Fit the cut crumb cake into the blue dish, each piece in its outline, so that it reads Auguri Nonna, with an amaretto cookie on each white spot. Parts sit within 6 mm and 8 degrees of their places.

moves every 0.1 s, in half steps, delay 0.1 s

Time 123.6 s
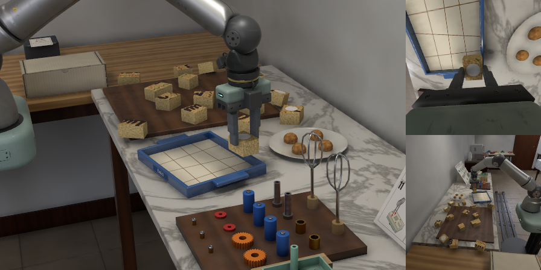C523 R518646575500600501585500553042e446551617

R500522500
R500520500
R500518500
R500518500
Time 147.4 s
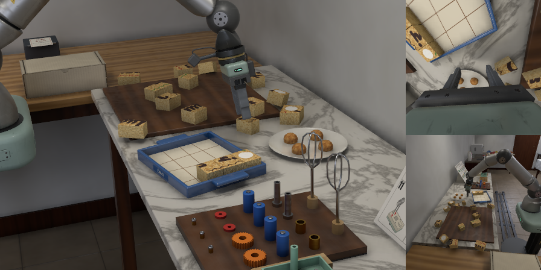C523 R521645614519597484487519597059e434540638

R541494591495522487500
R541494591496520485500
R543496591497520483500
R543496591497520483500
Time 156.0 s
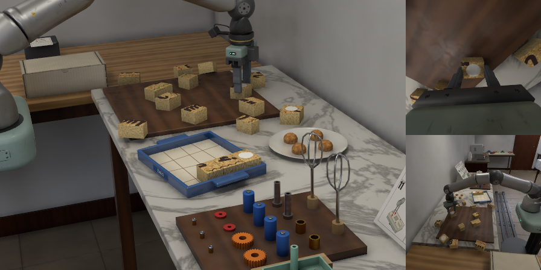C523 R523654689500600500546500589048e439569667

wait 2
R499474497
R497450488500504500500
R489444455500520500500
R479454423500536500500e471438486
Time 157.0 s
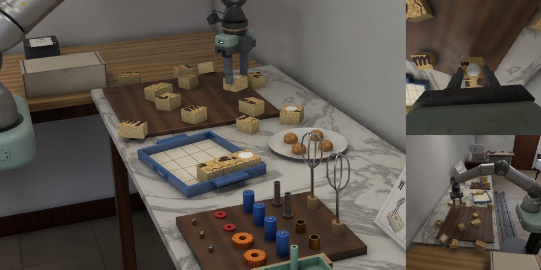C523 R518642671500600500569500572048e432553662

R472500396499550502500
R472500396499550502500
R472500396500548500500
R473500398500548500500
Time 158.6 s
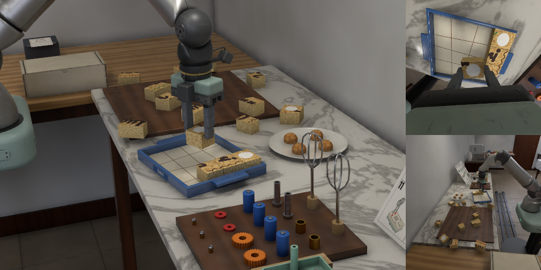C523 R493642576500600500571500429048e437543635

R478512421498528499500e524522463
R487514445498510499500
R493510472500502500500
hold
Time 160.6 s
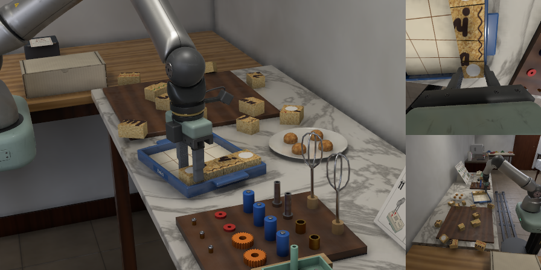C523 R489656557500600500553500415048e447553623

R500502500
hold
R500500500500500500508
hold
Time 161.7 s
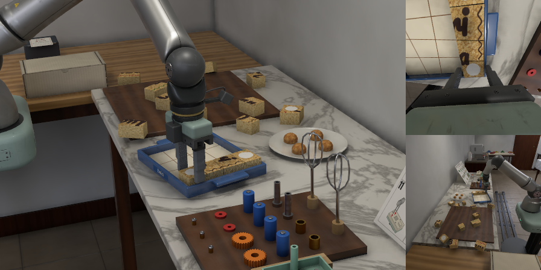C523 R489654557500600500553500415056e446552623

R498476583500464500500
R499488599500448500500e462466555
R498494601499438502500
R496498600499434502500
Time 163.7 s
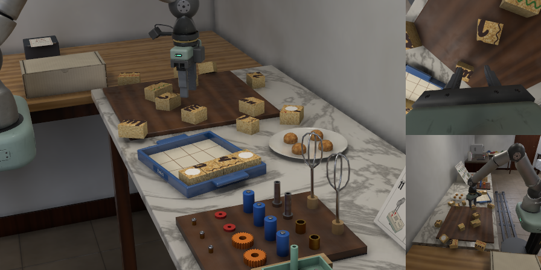C523 R486645661500600500526500597051e415531654

R499500599500434500500
R497498598502434501500
R496498600502434501500
R498498601501434498500
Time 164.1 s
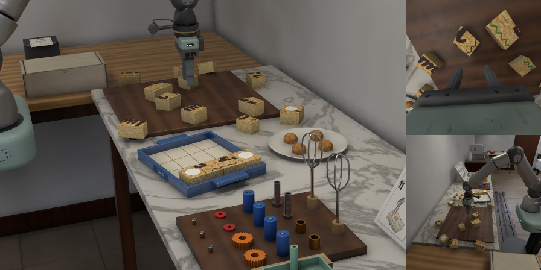C523 R485645683499600500474500597051e416535659

R496500600501434498500e507528532
R497500598502434501500e510534534
R498504597502440501500
R499510581500462500500
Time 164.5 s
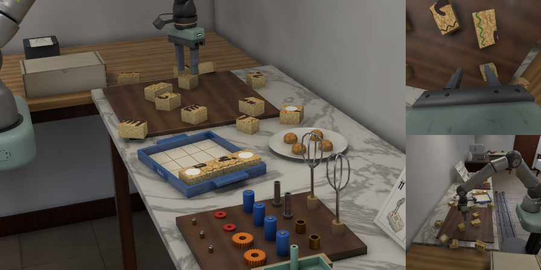C523 R485644706500600500430500572051e418541666

R498514559500484500500
R500510531
R500502509
hold
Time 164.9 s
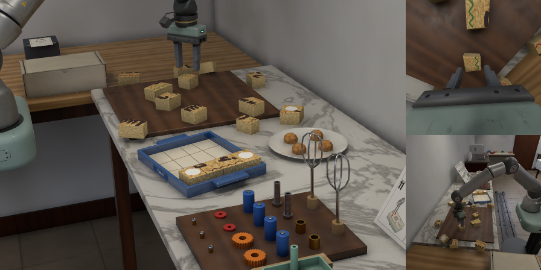C523 R484647719499600500418500557051e420547671

hold
R500520496500498500500
R499536493
R498538495
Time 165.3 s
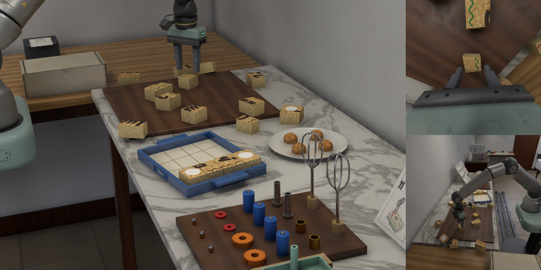C523 R484648719500600500418500557051e420548671

R499526497501500498500
R500514500
R500506500
hold
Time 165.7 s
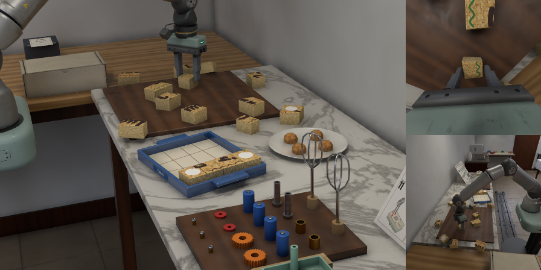C523 R484654718500600500418500557051e421550672

R500500500500500500490
hold
hold
hold
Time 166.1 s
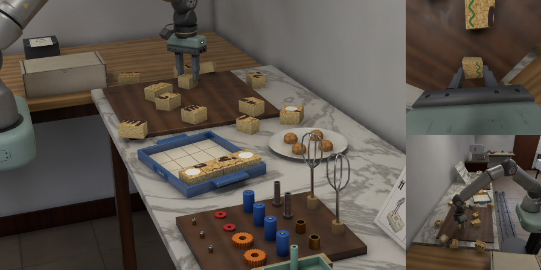C523 R484655718500600500418500557043e421550672

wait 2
R502474496
R504450487500504500500
R508444455500520500500
R515454423500534500500
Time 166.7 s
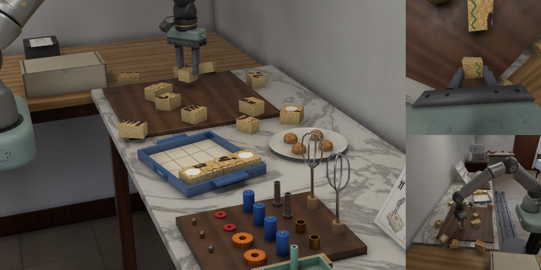C523 R485648716500600500419500559043e420547671

R520470403500542500500
R520486399499546502500
R521496397499548502500
R522498395500548500500
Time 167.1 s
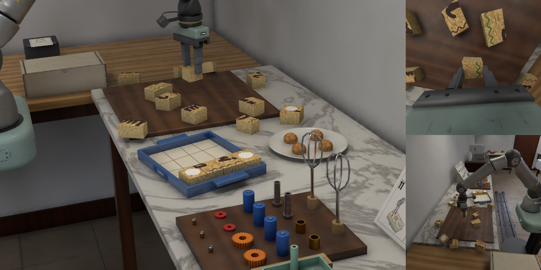C523 R489642695500600500443500582043e418539662

R522500395498548499500
R522500395498546499500e504488478
R521500397500546500500
R521498397500546500500
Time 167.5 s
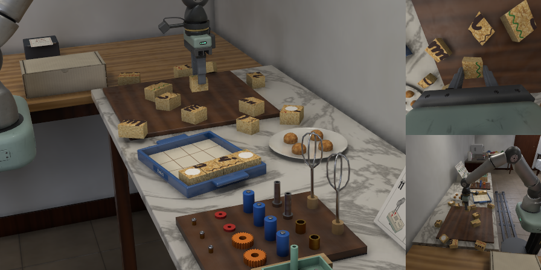C523 R494642671500600500476500597043e419535655

R522500395500546500500
R521500397498548499500
R521500397498548499500
R521500397500546500500
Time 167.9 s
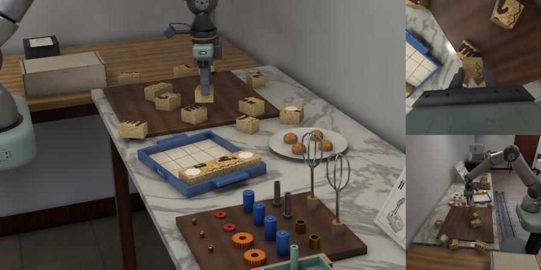C523 R498642648501600500513500599043e422534648

R522500395500546500500
R522500395500546500500
R522500395500546500500
R522500395500546500500e529518476
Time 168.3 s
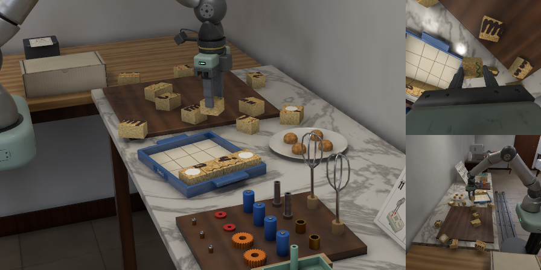C523 R503642625500600500547500588043e427535641

R521500397498546499500
R522500399498546499500
R521502397500546500500
R520506399500542500500
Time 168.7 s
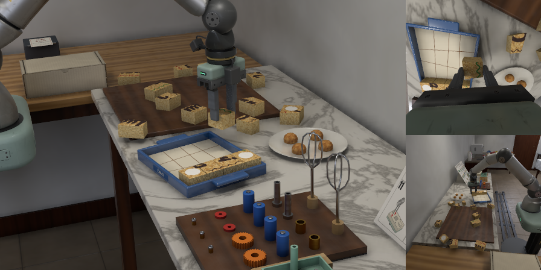C523 R508642602500600500575500566043e434540635

R517512419500526500500
R511514445500510500500
R505510471
hold
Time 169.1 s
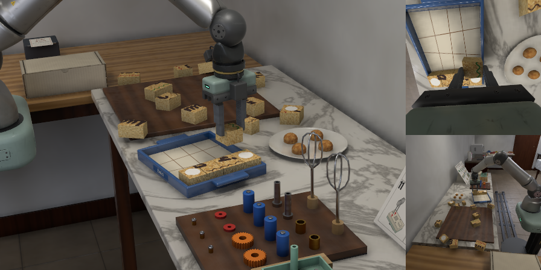C523 R511644587500600500585500553043e441545627

hold
hold
R503506499
R503514499
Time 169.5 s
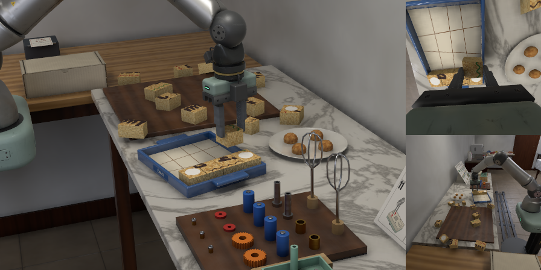C523 R511645586500600500585500553043e441546626

R503520499501502498500
R500522500
R500522500500500500500
R502518501
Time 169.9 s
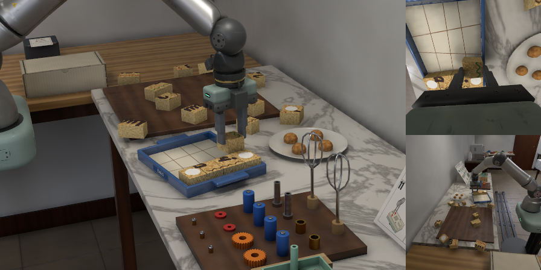C523 R511649585501600500585499552043e443547626

R503518499
R501520498
R503520499
R503516499
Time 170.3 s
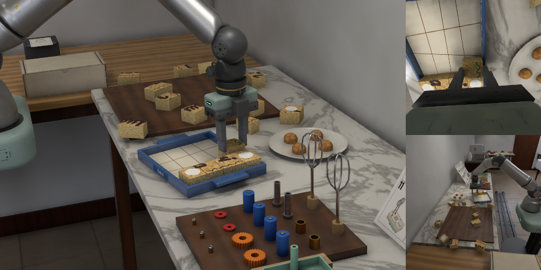C523 R512654585500600500585500552043e444550626

R503512499
R503508499
hold
R500502500
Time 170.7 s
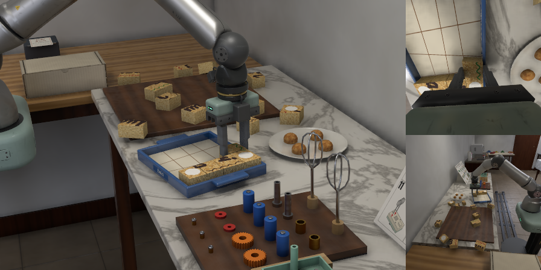C523 R512656585501600500585500552043e446551625

hold
R499500502500500500508
hold
hold
hold
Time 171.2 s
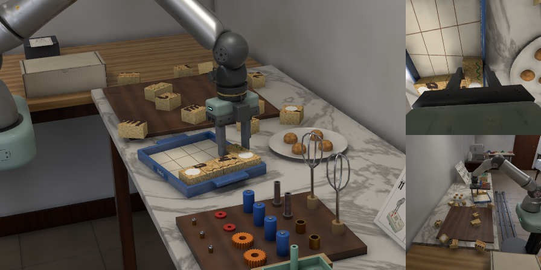C523 R512656585501600500585500552051e446551625

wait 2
R497478507
R490458520500498500500
R477458549500492500500
R464470576500486500500e457458548
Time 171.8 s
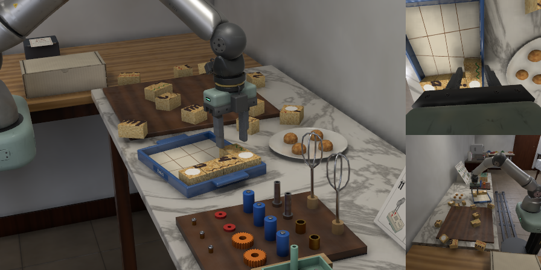C523 R511650588501600500584499554051e443548627

R457482590500484500500
R455492594499482502500
R455498594499482502500
R454500596500482500500
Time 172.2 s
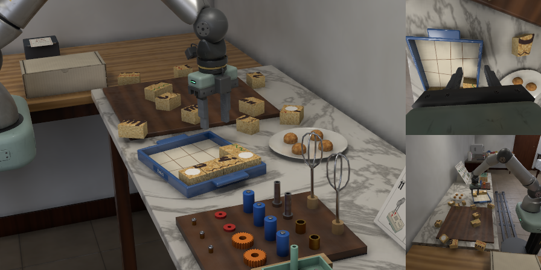C523 R501647608501600500577500564051e433539637

R454500596500482500500
R455500594500482500503
R457500595502482501500
R455500594501482503500
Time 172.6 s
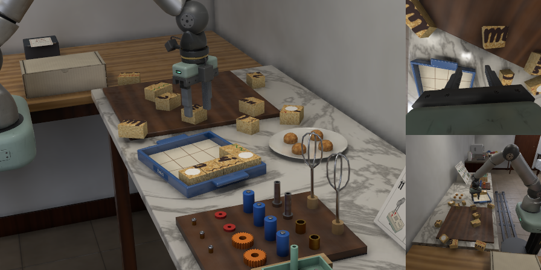C523 R491647630501600500567499574054e423533645

R455500594499482502500
R455500594500482500500
R457498595500482500500
R455500594502482501500e462494533
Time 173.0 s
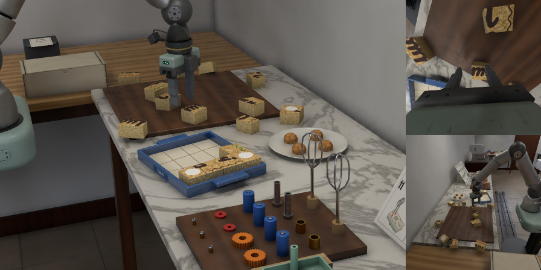C523 R482647648501600500558500582054e414529651

R454500596502482501500
R455500594500482500500
R457500595500482500500
R456500596500482500500
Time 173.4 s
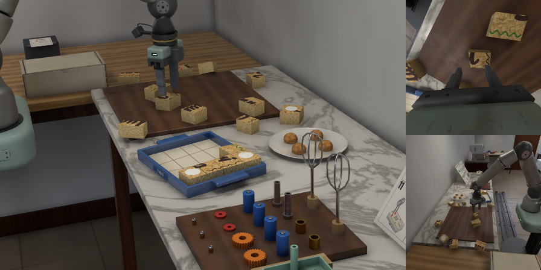C523 R471647671500600500544500590054e405528658

R455500594500482500500
R455500594502482501500
R455500594502482501500
R455500594500482500500
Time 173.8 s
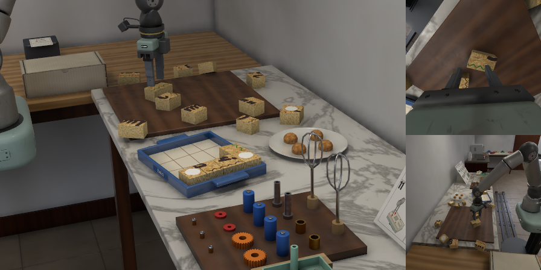C523 R462647690500600500533500594054e399529665

R454500596500482500500
R454502596502482501500
R455502594502482501500
R455502594500482500500e476524540
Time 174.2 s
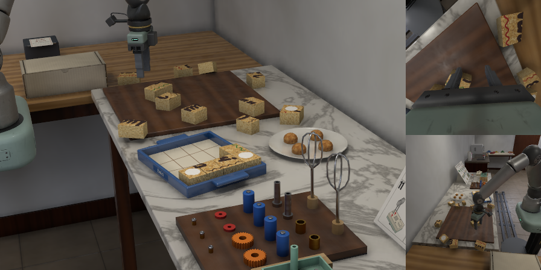C523 R451647714500600501518499598054e394532671

R457502595500482500500e476528542
R457506590500484500500
R466512570500490500500
R476514550
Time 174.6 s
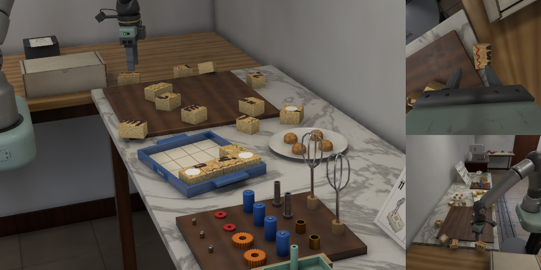C523 R441648734500600500505500600054e389537680

R488510525502498501500
hold
hold
hold
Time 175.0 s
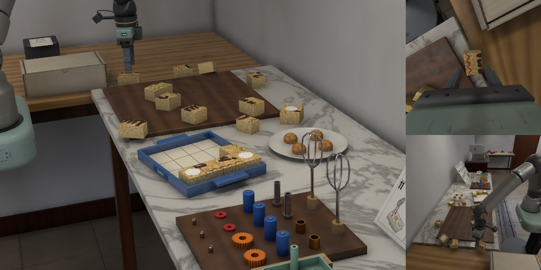C523 R439650738500600501504499600054e388540683

R502520501
R504538500498502499500
R504540500
R500528500
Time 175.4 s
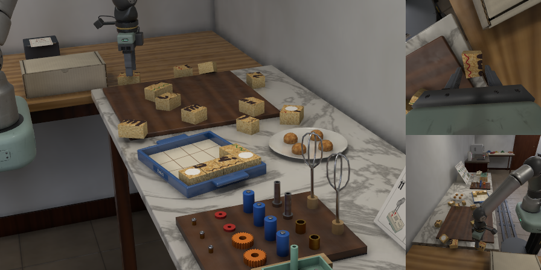C523 R439654738500600500504500600054e389543685

R500514500
hold
R500500500
R500500500500500500489
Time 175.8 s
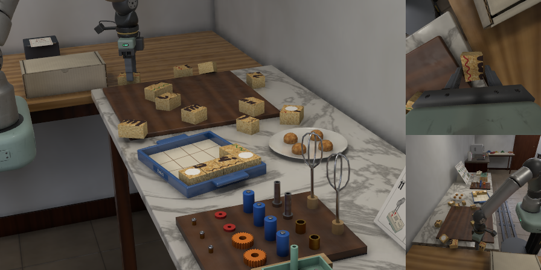C523 R440658738500600500505500600054e390545687

hold
hold
hold
R500476500
R501450494
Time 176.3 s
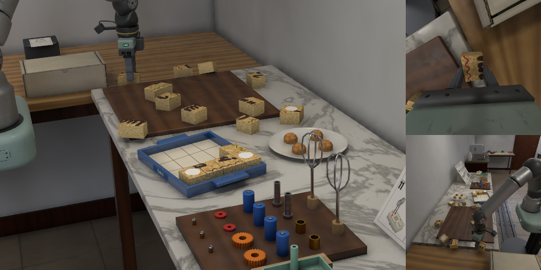C523 R440658738500600500505500600044e390545687

R508434469500506500500
R515436441500512500500
R521452419500516500500
R523474407500518500500
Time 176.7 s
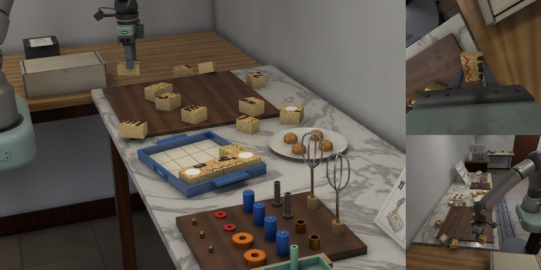C523 R441645732500600500509500600044e388536679

R525490401500518500500
R526496399500518500500
R525500401500518500500e506476465
R526500399497518501500
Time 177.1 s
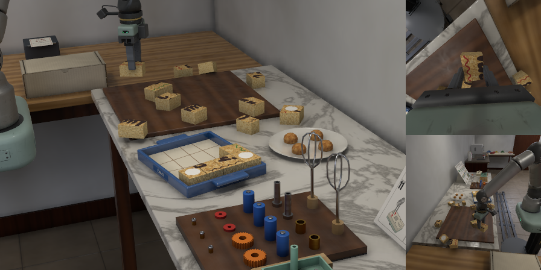C523 R447642710500600501523499597044e389528668

R526498399497518501500
R527500398500518500500
R526500399500516500500
R525500401500518500500
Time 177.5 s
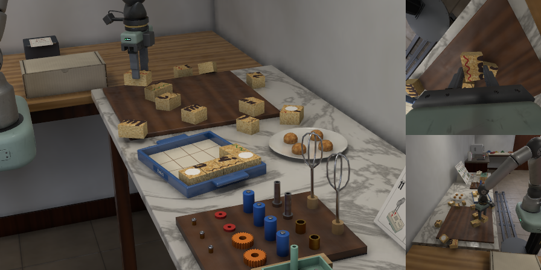C523 R453642688500600500536500593044e391523660

R526500399500518500500
R526498399498518499500
R526500399498518499500
R525500401500518500500
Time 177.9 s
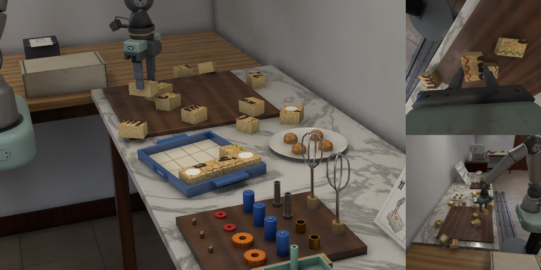C523 R458642665500600500549500587044e395520651

R525500401499518502500
R526500399499518502500e523502480
R526500399500518500500
R526498399498518499500
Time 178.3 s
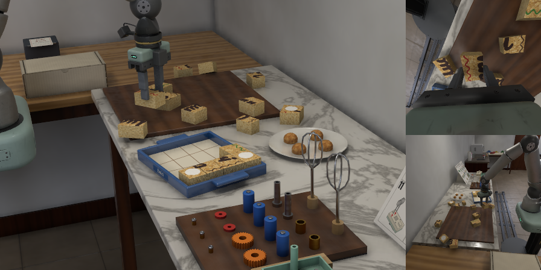C523 R464642643500600500560500580044e400520645

R526498399498518499500
R525500401500518500500
R525500401500518500500
R526500399500518500500
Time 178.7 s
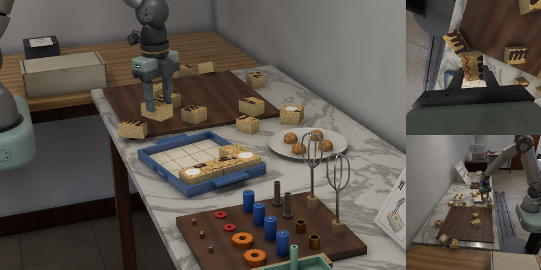C523 R470642621500600500571500571044e407521639

R526500399500518500500
R524500399498518499500
R525500401498518499500e543522474
R525500401500516500500e547526472
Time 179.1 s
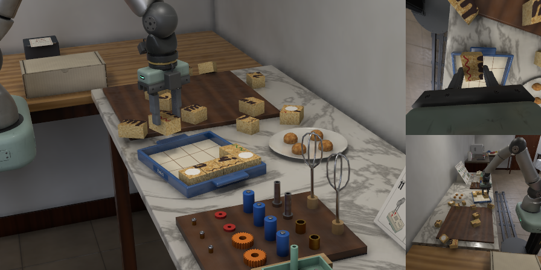C523 R475642598500600500580500560044e416524633

R527504402500516500500
R524506403500516500500
R519512423500510500500
R513514446498504499500
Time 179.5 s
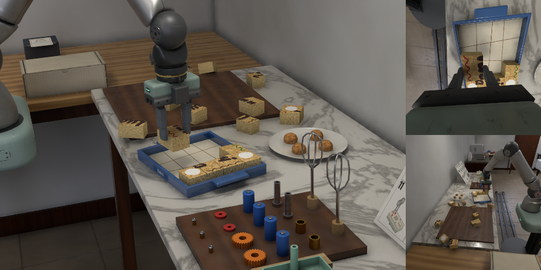C523 R481643576500600500587500549044e427531625

R508508475
hold
R500500500
hold
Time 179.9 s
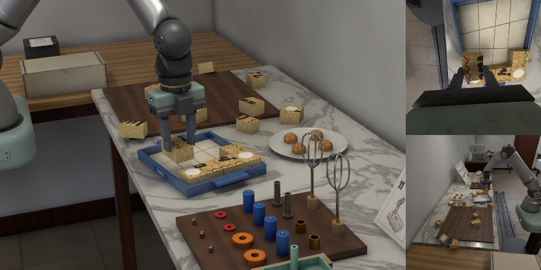C523 R483645569500600500588500548044e431534621

hold
R502506501
R503514499
R501520498
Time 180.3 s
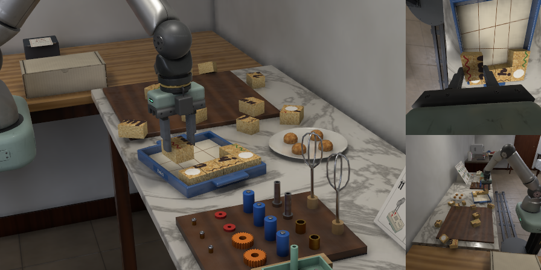C523 R483645569500600500588500548044e431534621

R498522499
R498520499
R501518498
R501518498
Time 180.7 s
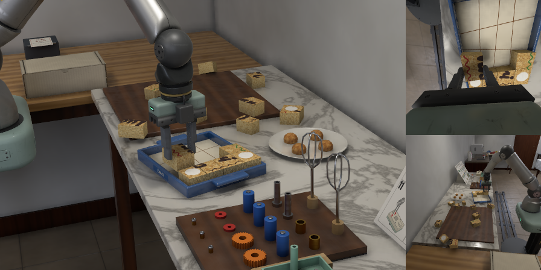C523 R483649569500600500588500548044e433536620

R499520497
R499520497
R499516497
R499510497
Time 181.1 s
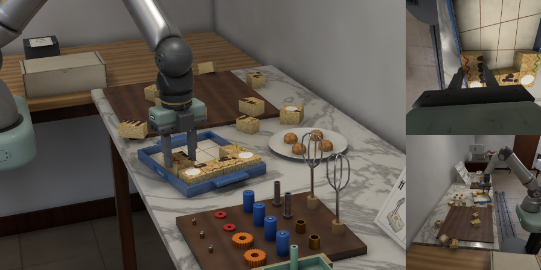C523 R483654568500600500588500548044e435538619

R498508499
hold
R500502500
hold
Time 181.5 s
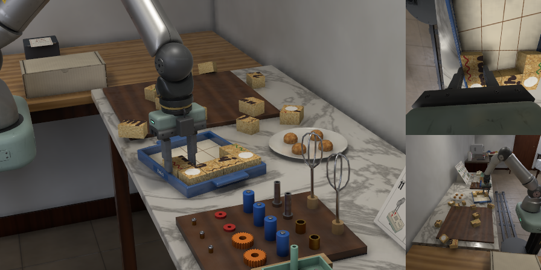C523 R483656568500600500588500548044e436539618

R500500500500500500508
hold
hold
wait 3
R500476504
